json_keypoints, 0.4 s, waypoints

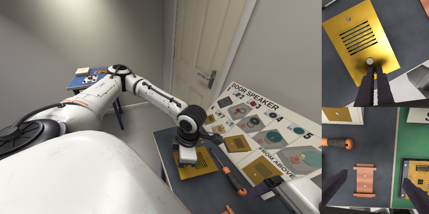R 325 -107 128, 0 0 -100, -51 -86 0, 128. L 329 157 53, 0 0 -100, -74 -68 0, 8. Base. Camera 129 63 516, 53 58 -62, 73 -68 0
{"right": {"points": [325.5, -107.0, 248.4, 362.6, -43.4, 128.3, 287.6, -170.5, 128.6]}, "left": {"points": [329.6, 157.4, 172.7, 319.0, 148.0, 52.7, 339.4, 166.6, 52.7]}, "base": [0.0, 0.0, 0.000]}

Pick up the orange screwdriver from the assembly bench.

{"right": {"points": [325.4, -106.7, 248.7, 362.7, -43.0, 128.6, 287.5, -170.5, 128.8]}, "left": {"points": [328.7, 158.3, 172.7, 315.1, 159.6, 52.7, 341.6, 156.3, 52.6]}}
